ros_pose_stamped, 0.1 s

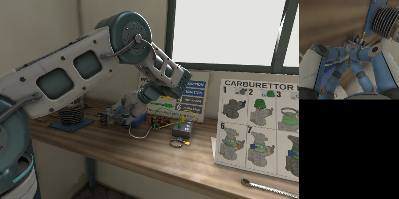R 584 20 78, -1 78 -63, 49 55 68, 17, tips 0 -19 157, 15 0 155, 0 17 155, -19 0 156. Base. Camera 119 -434 316, 81 53 -25, 55 -83 4
pose: {position: {x: 0.5836, y: 0.0202, z: 0.0785}, orientation: {x: -0.225, y: -0.874, z: -0.415, w: 0.111}}
gripper: {position: 0.0173}
thumb: {thumb_x: 0.0000, thumb_y: -0.0195, thumb_z: 0.1566}
index: {index_x: 0.0147, index_y: 0.0000, index_z: 0.1545}
middle: {middle_x: 0.0000, middle_y: 0.0168, middle_z: 0.1548}
ring: {ring_x: -0.0192, ring_y: 0.0000, ring_z: 0.1560}
base: {forward: 0.0000, left: 0.0000, turn_left: 0.000}

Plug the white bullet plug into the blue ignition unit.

pose: {position: {x: 0.6151, y: 0.0239, z: 0.0746}, orientation: {x: -0.195, y: -0.877, z: -0.432, w: 0.082}}
gripper: {position: 0.0006}
thumb: {thumb_x: 0.0000, thumb_y: -0.0155, thumb_z: 0.1546}
index: {index_x: 0.0117, index_y: 0.0000, index_z: 0.1535}
middle: {middle_x: 0.0000, middle_y: 0.0138, middle_z: 0.1539}
ring: {ring_x: -0.0132, ring_y: 0.0000, ring_z: 0.1530}
